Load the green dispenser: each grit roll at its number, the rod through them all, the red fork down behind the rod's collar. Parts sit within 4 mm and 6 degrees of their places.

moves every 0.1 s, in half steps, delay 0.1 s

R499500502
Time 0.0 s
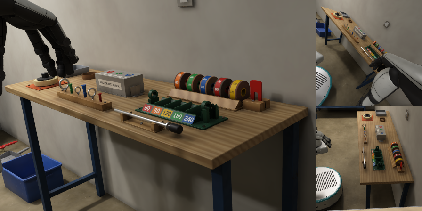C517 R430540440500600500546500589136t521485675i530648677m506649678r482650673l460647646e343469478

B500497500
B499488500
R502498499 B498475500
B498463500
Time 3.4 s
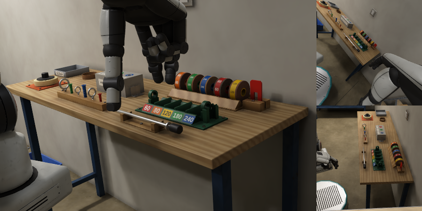C517 R492540403500600500546500589136t521484675i534647678m509649678r486557594l470555587e405469440

R521510563500504500500t500512501i500489500m500488500
R528512586500506500500t500512500i500490499m500488500
R532516599499506498500t500510500i500489500m500488500
R533516603499506498500t500511500i500495500m500488500
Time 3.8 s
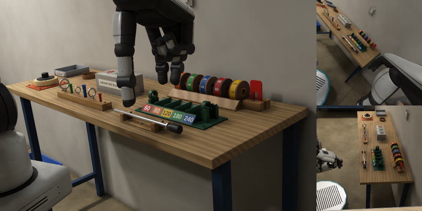C517 R497542417499600500549501587109t522501677i534629678m509633678r486557594l470555585e401469445

R534516605501506498500t500504500i500496500m500495500
R534516605501506498500t500503500i500498500m500497500
R533516603501506496500i500499500
R533516603501506496500t500509500i500496500m500494499r499501497l500500497
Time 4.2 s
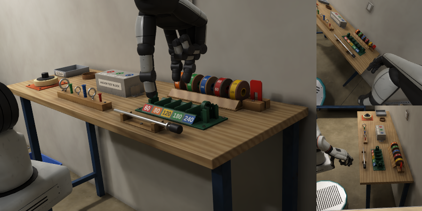C517 R504546439498600499552502585095t522507677i533624678m509624678r486557594l470555585e397469447

R535516602503506497500t499500500i500499500m500499500r499500500l500500499
R535516604503506497500t500507500i500496500m500497500r500500499l500500499
R533518603503506495500t500498500i500501500m500502501r500500502l500500502
R533518603503506495500m500502500
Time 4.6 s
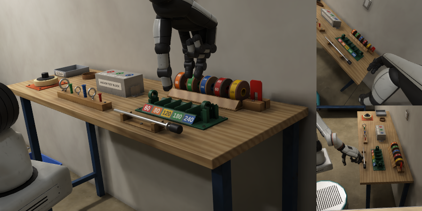C517 R511550461498600499556502583087t521513677i533621678m509621678r486557592l470555583e398469447

R532516601503506497500
R534516600503506497500l501500500
R535516602501508498500
R535518602501508498500
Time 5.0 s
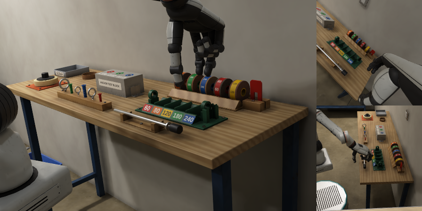C517 R519555486498600499561502579091t521510677i533623678m509623678r486557594l470556585e404469448

R533516603503506495500
R532516601503506495500
R534516600503506497500
R535518602503506497500
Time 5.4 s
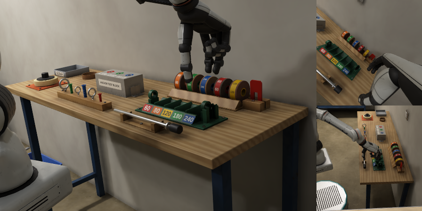C517 R527558507499600499564502576091t521510677i533623678m509623678r486557594l470556585e414470451

R533518603503506497500
R532516601501506498500
R534516600501506498500
R535518602503506497500
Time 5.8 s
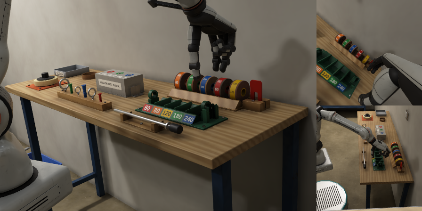C517 R534562529498600499568502573091t521510677i533623678m509623678r486557594l470556585e425474460

R532518601503506497500
R534516600503506497500
R534516600501506498500
R534518600501508498500
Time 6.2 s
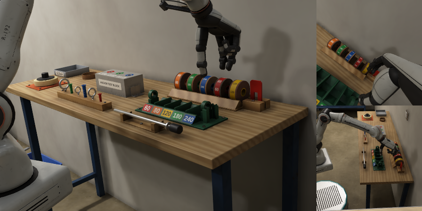C517 R541566548498600499571502571091t521510677i533623678m509623678r486557594l470556585e437481471

R532524599
R531528595503504495500
R526530580
R520526559
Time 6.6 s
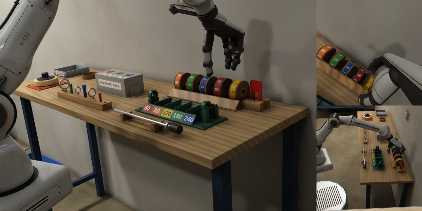C517 R547571569499600499573502568091t521510677i533623678m509623678r486557594l470556585e446493483

R512516534
hold
hold
hold
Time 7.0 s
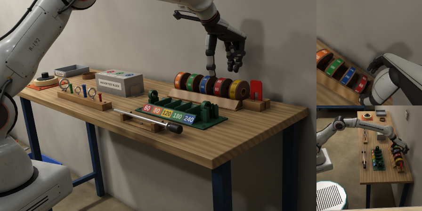C517 R549575576500600499573501568091t521510677i533623678m509623678r486557594l470556585e448496486

hold
R500498500
R501502502
R502516512499500502500
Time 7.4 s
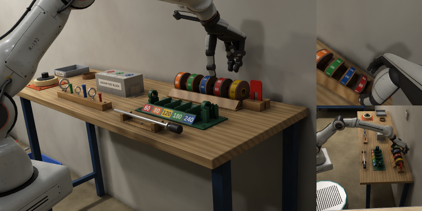C517 R550575576500600500573500568091t521510677i533623678m509623678r486557594l470556585e449496486

R501534518499500504500t500502500i500497500m500497500
R500552515t500503500i500498500m500498500
R499558502t500512500i500494500m500494500r500500497l500500497
R498552499t500501500i500499500m500499500r501500500l501500500
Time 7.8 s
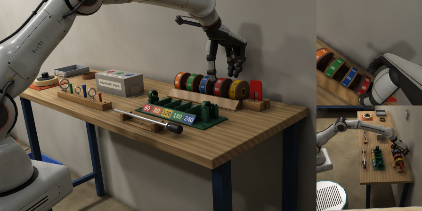C517 R550583579498600499573502568087t521513677i533620678m509621678r486557594l470556585e451501489

R498540499t500508499i500495500m500494499r500500498l500500499
R499520498t500495500i500502500m500501500r500500502l500500501
Rt500496500l500500501
R499496498t500495500
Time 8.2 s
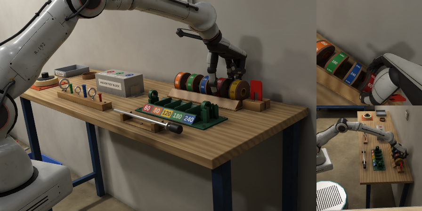C517 R550591579498600499573502568083t521514677i533619678m509619678r486557594l470555584e452502490

R498498499t500503500i500496500m500496500
Rt500511500i500490500m500490500
Rt500505500i500498500m500498500r500500499
Rt501513499i500495500m500495499r500501496l500501497
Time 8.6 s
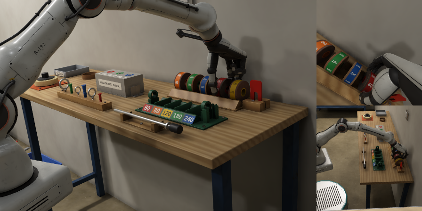C517 R550591579498600499573502568075t521517677i534614678m509614678r486557594l470555585e452502490

Rt501524497i499491499m500491498r500500496l501500496
Rt502529495i499487498m500487497r500500496l501501496
R498492501t502527496r500500496l501501496
R498474499t502529495i499484498m500484497r500500496
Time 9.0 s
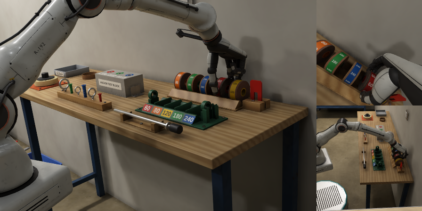C517 R550591579498600499573502568073t522520676i533614678m509614678r486557588l470557580e452502490

R496448499r500501496l501501497
R487420498r500501496l500501497
R472410496
R444418494r499501496l500501497
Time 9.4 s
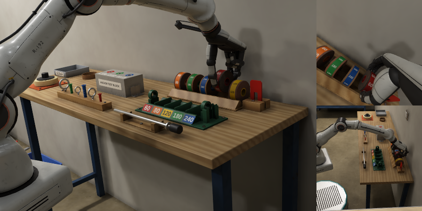C517 R548579579498600500573501568073t522520677i534614678m509614678r486558584l470558576e448497487

R420438493
R404462493r499501497l500501497
R397482491
R393496492r500502499
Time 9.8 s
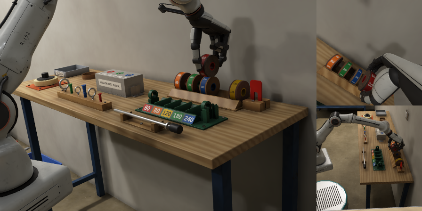C517 R529567577499600500574501568073t522520677i534613678m509614678r486559580l469559573e434484481

R391498493
R393500490
R395500490
R395506492
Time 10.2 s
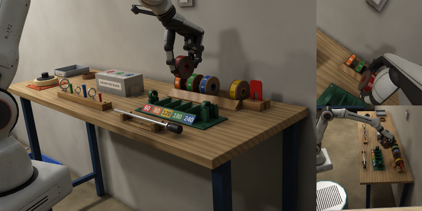C517 R506567575499600500574500568073t522520677i534613678m509614678r486560580l469559572e421476473

R404514493
R431526494
R461528495
R482520497
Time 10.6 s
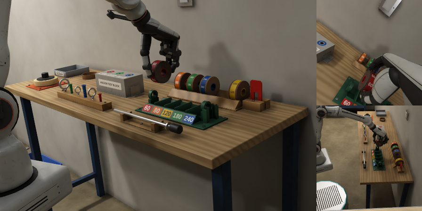C517 R492571574499600500574501568073t522520677i534613678m509614678r486560580l469559572e414473469

hold
hold
R499498498501500502500
hold
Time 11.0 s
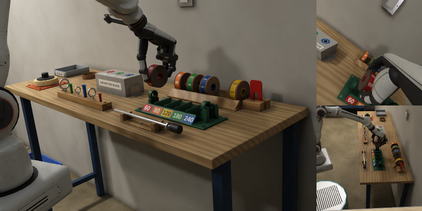C517 R490573574498600500573502568073t522520677i534613678m509614678r486560580l469559572e414473469

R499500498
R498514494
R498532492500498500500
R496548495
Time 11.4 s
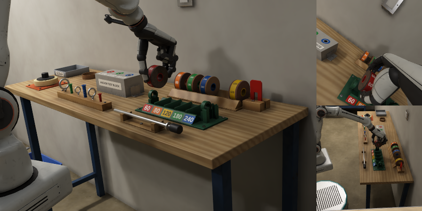C517 R490575573498600500573502568073t522520677i534613678m509614678r486560580l469559572e414473469

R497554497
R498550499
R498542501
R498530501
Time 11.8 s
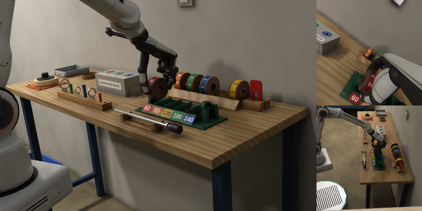C517 R490587573498600500573502568067t522522676i534611678m509611677r486560580l469559572e417475473

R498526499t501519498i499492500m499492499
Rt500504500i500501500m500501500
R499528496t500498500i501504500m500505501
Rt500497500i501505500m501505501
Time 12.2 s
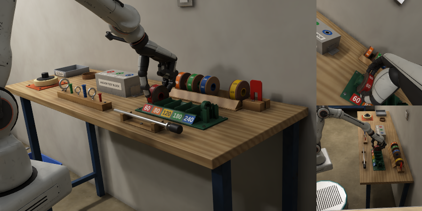C517 R490588574498600500573501569072t521519676i534613678m509612677r486560580l469559572e417475474

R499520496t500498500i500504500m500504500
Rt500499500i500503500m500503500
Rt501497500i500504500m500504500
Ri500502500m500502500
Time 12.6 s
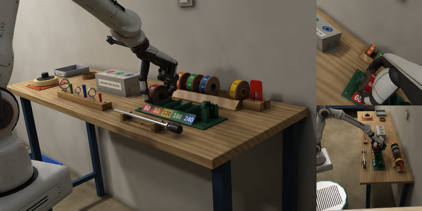C517 R490591573498600499573502568079t521516676i534617678m509617677r486560580l469559572e418476474

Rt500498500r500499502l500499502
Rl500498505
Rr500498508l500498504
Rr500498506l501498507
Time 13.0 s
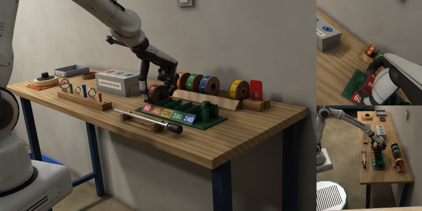C517 R490591573498600500573502568083t522514676i534619678m509618677r486559584l469557576e418476474

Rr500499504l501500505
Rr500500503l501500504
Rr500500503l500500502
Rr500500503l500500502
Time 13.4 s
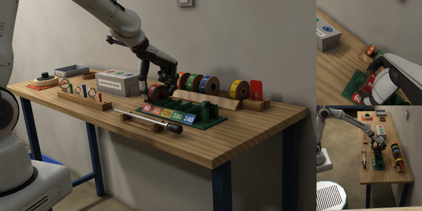C517 R490591573498600500573502568083t522514676i534619678m509618677r486558589l469557582e418476474

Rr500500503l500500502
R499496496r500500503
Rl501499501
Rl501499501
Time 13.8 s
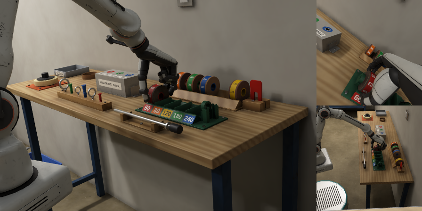C517 R490591573498600500573502568083t522514676i534619678m509618677r486558593l469556584e418475474

hold
hold
R499478498t500497500i500503500m500503500
R501456502499500498500t500496500i500505500m500505500
R508434514
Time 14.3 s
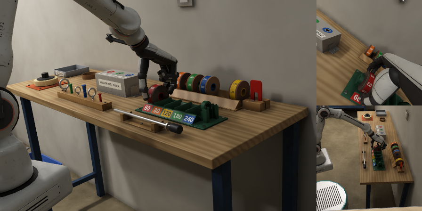C517 R490585574499600499573501568090t521511676i534622678m509622677r486558593l470556585e416475472

R517428530501502498500
R532440551
R541464567
R549486579
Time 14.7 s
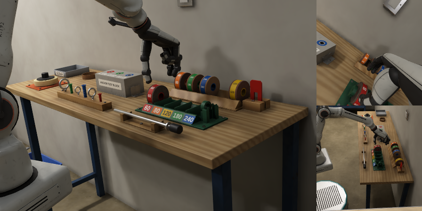C517 R496574584499600500574501568092t521510676i534623678m509623677r486558593l470556585e420477478

R550494583
R549500581
R549500581
R549504579
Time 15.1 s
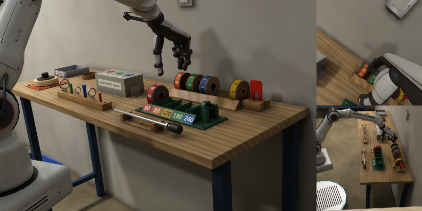C517 R508574604499600499573502568092t521510676i534623678m509623677r486558593l470556585e430488493

R548508575
R535518554
R520522532
R508514512
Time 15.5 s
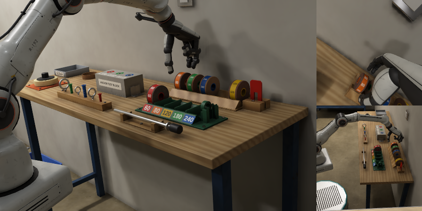C517 R514578615499600499573502568092t521510676i534623678m509623677r486558593l470556585e437501503

hold
hold
R500514500
R501532504501498498500t500503500i500496500m500497500
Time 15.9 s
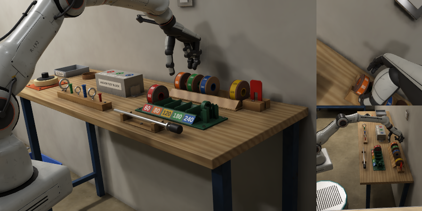C517 R515579615499600500573500568092t521510676i534623678m509623677r486558593l470556585e437501503

R499544504t500504500i500497500m500499500
R501542502t500510500i499495500m500496500r500500498l500500498
R499536498t500502500i500498500m500499500r500499500l501500500
R499532496t500498500i500500501m500498500l500500501
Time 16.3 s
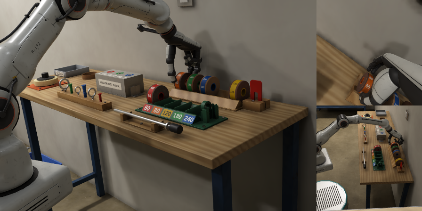C517 R515589616500600500573500569082t521517676i534619678m509620677r486557593l470555584e438503505

R499516498l500500501
hold
hold
R499498498t500504500i500499499m500498500
Rt500506500i500493499m500492500
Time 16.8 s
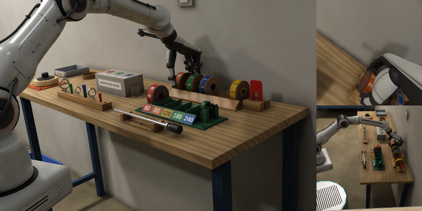C517 R515591616500600500573499568084t521514676i534619678m509619677r486557593l470555585e438504505

Ri500489499m500490500
Rt500505500i500495500m500495500
Ri500499500m500499500
Rt501517499i499495500m500495499r500501497l501500497
Rt501527496i499488499m499489497r500500496
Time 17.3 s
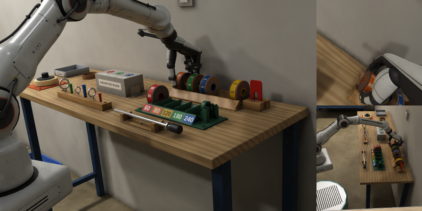C517 R515591616500600500573500568075t522518677i534614678m509614678r486557593l470556584e438504505

Rt502529496i499486499m499486497r500500496l501501496
R499494498t502530495i499484498m499484497r500500496l501501496
R499472498r500500496
R499446496r500501496l500501497
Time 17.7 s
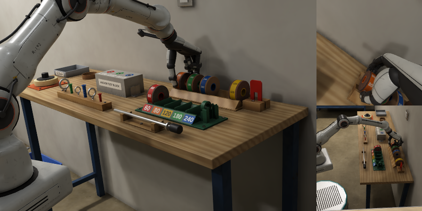C517 R515590616500600500573500568073t521520677i534613678m509613678r486557588l470557579e438503505

R495416483m500485497r499501496l500501497
R488404466
R480414439r499501496l500501497
R471442417
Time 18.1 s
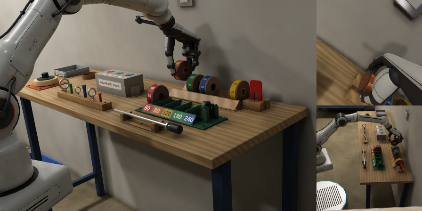C517 R513573611501600501573499568073t521520677i534613678m509613678r486558583l470558576e433494497

R466468400r500502497l500501497
R466486393
R465498389
R463502390r499502499
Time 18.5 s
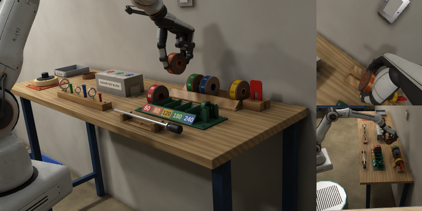C517 R505567587501600502573498568073t521520677i534613678m509613678r486559580l469559573e423479480

R463506390
R466510400
R475522424
R484530453
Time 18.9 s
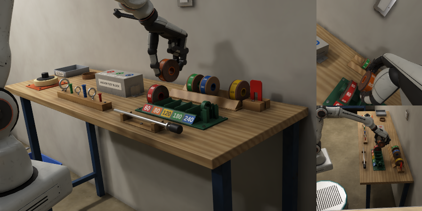C517 R499569568501600502573498568073t521520677i534613678m509613678r485561579l469559572e414472465

R493524477
hold
hold
hold
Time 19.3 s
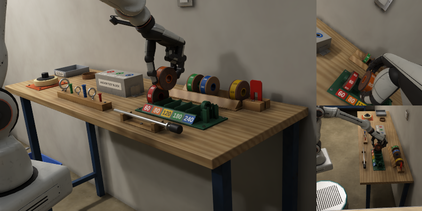C517 R498573564500600501573499568073t521520677i534613678m509613678r485561579l469559572e413472464

R500514500
R500532500
R500550500498502501500
R500554500
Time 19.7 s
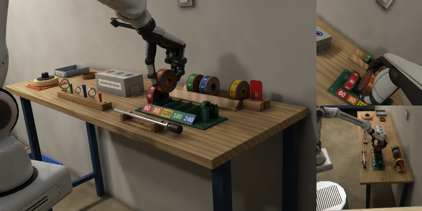C517 R498578564500600500573500568073t521520677i534613678m509613678r485561579l469559572e415473467

R498552499
R499542496
R499530498
R499524498t501523497i499489499m500489498
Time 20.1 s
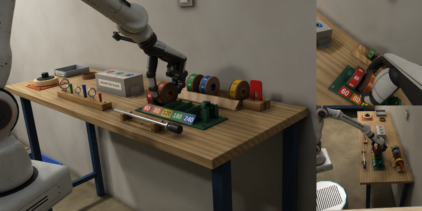C517 R498588564500600500573500568073t521520677i534613678m509613678r485561579l469559572e418474470

R499512498t500508500i500496500m500496500
Rt500499500i500501500m500501500
Rt500499500i500501500m500501500
Rt500499500i500502500m500502500
Rt500498500i500502500m500502500
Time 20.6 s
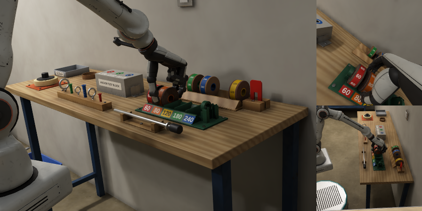C517 R498591564500600500573500568077t521517677i534615678m509616678r485561579l469559572e419475471

Rt500496500i500504500m500504500
Rt500497500i500503500m500503500
Ri500501500m500501500r500497504l500499502
Rr500497509l501497508
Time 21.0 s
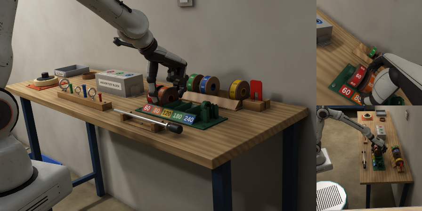C517 R498591564500600500574500568084t521514677i534619678m509619678r485561580l469559572e419475471

Rr501499506l500498505
Rr501500503l501497505
Rr500500503l501498504
Rt500501500
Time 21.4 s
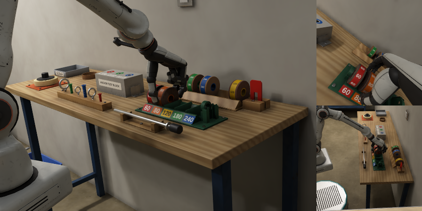C517 R498591564500600500574500568084t521514677i534618678m509619678r486558588l469555581e419475471

Rr500500503l501500503
R499494498t500498500i499503500m499503500r500500503
R499478498t500496500i499505500m499505500r500500503l500501502
R504456499502498499500t500496500i500504500m500504500r500500503
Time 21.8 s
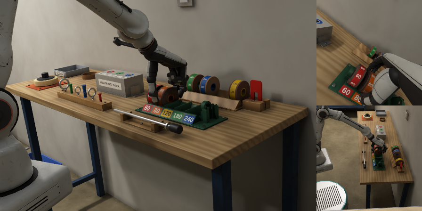C517 R498589564500600500574500568088t521512677i533621678m509621678r486558592l470555584e418474470

R520432498r500499502
R539424499
R566440499501500502500
R587466499
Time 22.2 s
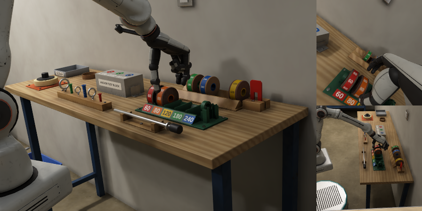C517 R507575564500600501573499568091t521510677i534623678m509623678r486557594l469555585e419474468

R598486500
R602494499
R602498499
R602500499
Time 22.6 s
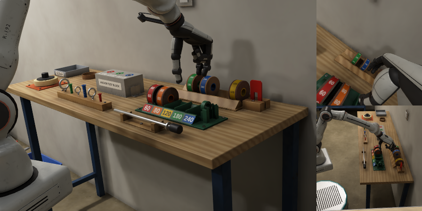C517 R526574565499600500573501569092t521510677i534623678m509623678r486557594l469555585e432481475

R602500499
R600500499
R600502499
R592508500
